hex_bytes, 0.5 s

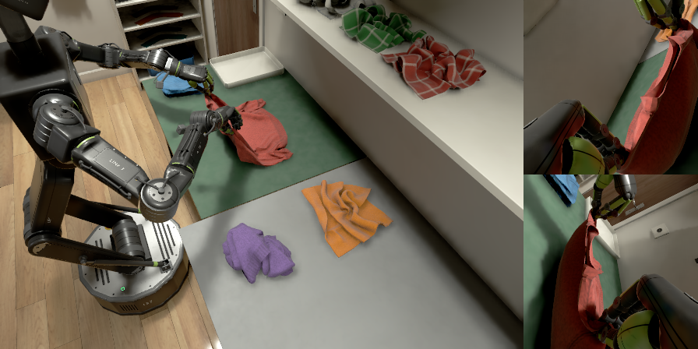R -105 840 935, 42 89 19, 0 -21 98, 0, tips 16 39 125, 23 50 126, 4 47 126, -12 47 122, -28 49 109. L -210 843 1160, 42 89 17, -90 38 23, 0, tips 17 -40 123, 23 -46 124, 5 -47 125, -13 -47 122, -28 -49 109. Base. Camera 1803, 0 76 65, 100 0 0

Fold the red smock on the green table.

B4D64C883835869773FFF800800800800800800800800800800800800800800800A30B018867A0856899FFF800800800800800800800800800800800800800800800800800800
